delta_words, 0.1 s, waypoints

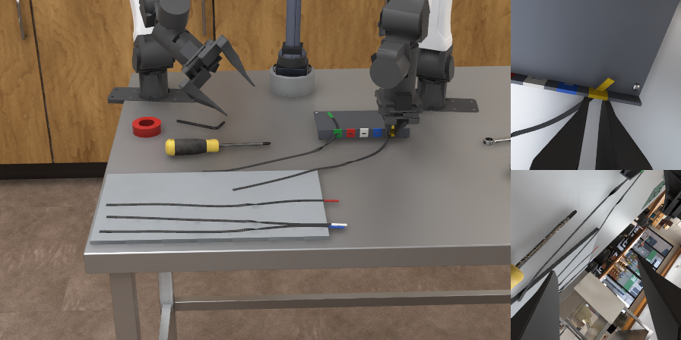R -43 673 1514, 70 47 -53, 69 -63 35, 75. L 259 736 1491, 0 100 0, 100 0 3, 13. Camera 754, 0 48 88, 100 1 0

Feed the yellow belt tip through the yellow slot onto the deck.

R right 0 L up 8 tipaway 0
